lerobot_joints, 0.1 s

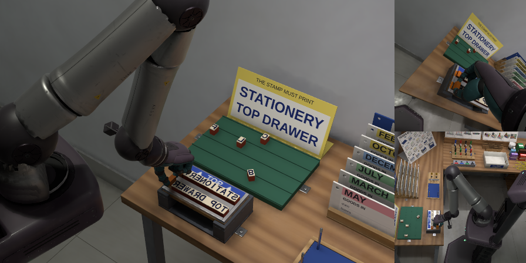R joints 21 55 15 139 -5 -47 -23, 374 24 75, 0 0 -100, 98 20 0, 8, tips 16 31 124, 16 63 125, 6 45 62, -11 43 56, -22 42 51. Torso joints 817. Base. Camera -167 -778 1087, 46 59 -67, 77 -63 -3
{"j1.pos": 20.6, "j2.pos": 55.0, "j3.pos": 15.0, "j4.pos": 139.4, "j5.pos": -4.8, "j6.pos": -47.4, "j7.pos": -22.7, "grip.pos": 8, "thumb_x.pos": 16.0, "thumb_y.pos": 31.3, "thumb_z.pos": 124.2, "index_x.pos": 16.5, "index_y.pos": 62.6, "index_z.pos": 125.3, "middle_x.pos": 6.0, "middle_y.pos": 45.3, "middle_z.pos": 62.4, "ring_x.pos": -10.6, "ring_y.pos": 42.7, "ring_z.pos": 55.6, "little_x.pos": -22.4, "little_y.pos": 41.9, "little_z.pos": 50.7, "t1.pos": 817.2, "forward.pos": 0.0, "left.pos": 0.0, "turn_left.pos": 0.0}

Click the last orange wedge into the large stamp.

{"j1.pos": 20.3, "j2.pos": 57.2, "j3.pos": 14.5, "j4.pos": 138.7, "j5.pos": -5.0, "j6.pos": -49.2, "j7.pos": -23.0, "grip.pos": 0, "thumb_x.pos": 18.2, "thumb_y.pos": 48.2, "thumb_z.pos": 119.1, "index_x.pos": 18.1, "index_y.pos": 47.8, "index_z.pos": 120.4, "middle_x.pos": 6.0, "middle_y.pos": 45.3, "middle_z.pos": 62.3, "ring_x.pos": -10.8, "ring_y.pos": 42.9, "ring_z.pos": 55.5, "little_x.pos": -21.9, "little_y.pos": 41.9, "little_z.pos": 50.6, "t1.pos": 817.2, "forward.pos": 0.0, "left.pos": 0.1, "turn_left.pos": 0.0}
